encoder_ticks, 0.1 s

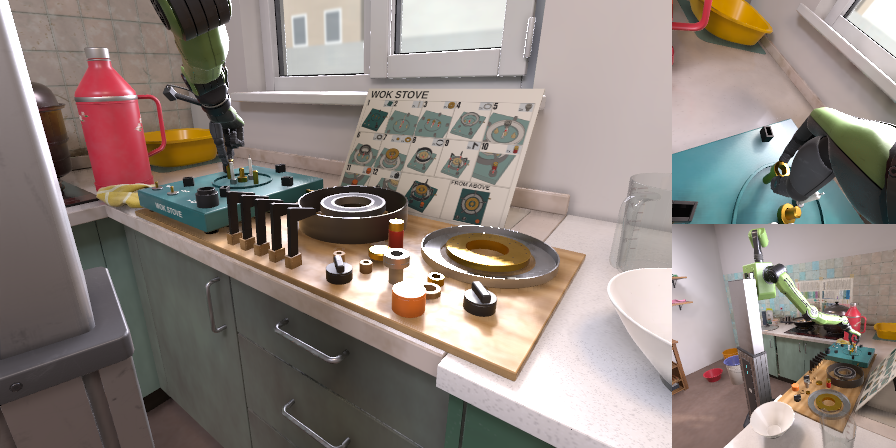R joints 22 25 50 -44 39, 556 -458 913, 1 0 -100, 73 -68 1, 9, tips 14 30 124, 15 63 126, 7 44 65, -10 42 58. Torso joints 935. Base. Camera -392 -122 1097, 77 -53 -35, -58 -82 -2
2301,2328,2620,1549,2497,9,14,30,124,15,63,126,7,44,65,-10,42,58,935,0,0,2048

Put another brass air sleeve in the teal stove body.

2310,2324,2582,1583,2494,0,15,37,123,16,56,124,7,44,65,-10,42,57,935,0,0,2048
